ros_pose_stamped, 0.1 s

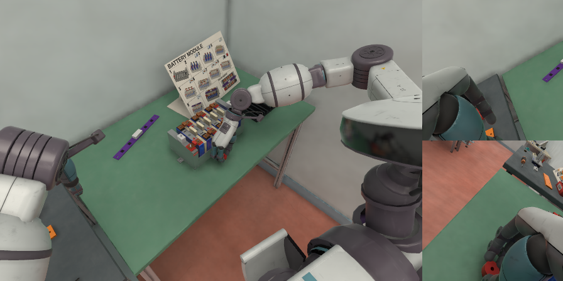R 639 -22 31, 0 0 -100, -28 96 0, 18, tips 22 40 153, 33 80 155, 9 77 154. L 541 479 348, 1 0 -100, -93 -36 0, 11, tips 22 -36 153, 23 -81 155, 9 -54 93. Base. Camera 101 331 850, 58 -32 -75, -50 -87 -2
right_pose: {position: {x: 0.6388, y: -0.0219, z: 0.0308}, orientation: {x: 0.142, y: -0.990, z: 0.001, w: 0.002}}
right_gripper: {position: 0.0178}
right_thumb: {thumb_x: 0.0219, thumb_y: 0.0402, thumb_z: 0.1528}
right_index: {index_x: 0.0335, index_y: 0.0795, index_z: 0.1546}
right_middle: {middle_x: 0.0090, middle_y: 0.0773, middle_z: 0.1542}
left_pose: {position: {x: 0.5407, y: 0.4795, z: 0.3478}, orientation: {x: 0.823, y: -0.568, z: 0.004, w: 0.000}}
left_gripper: {position: 0.0112}
left_thumb: {thumb_x: 0.0217, thumb_y: -0.0358, thumb_z: 0.1535}
left_index: {index_x: 0.0229, index_y: -0.0805, index_z: 0.1555}
left_middle: {middle_x: 0.0087, middle_y: -0.0543, middle_z: 0.0927}
base: {forward: 0.0000, left: 0.0000, turn_left: 0.000}

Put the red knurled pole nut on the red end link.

right_pose: {position: {x: 0.6388, y: -0.0218, z: 0.0309}, orientation: {x: 0.142, y: -0.990, z: 0.001, w: 0.002}}
right_gripper: {position: 0.0026}
right_thumb: {thumb_x: 0.0233, thumb_y: 0.0550, thumb_z: 0.1486}
right_index: {index_x: 0.0323, index_y: 0.0694, index_z: 0.1516}
right_middle: {middle_x: 0.0088, middle_y: 0.0702, middle_z: 0.1516}
left_gripper: {position: 0.0114}
left_thumb: {thumb_x: 0.0218, thumb_y: -0.0355, thumb_z: 0.1535}
left_index: {index_x: 0.0225, index_y: -0.0803, index_z: 0.1554}
left_middle: {middle_x: 0.0087, middle_y: -0.0543, middle_z: 0.0929}
base: {forward: -0.0001, left: 0.0000, turn_left: 0.000}
